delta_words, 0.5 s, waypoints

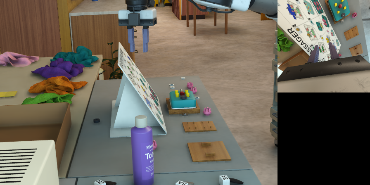R -11 267 1370, 0 100 0, 96 0 -29, 33. Base. Camera 497, -1 29 96, 100 4 0

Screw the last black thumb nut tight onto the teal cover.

R left 100 up 40 near 20 ccw 47 B500499500
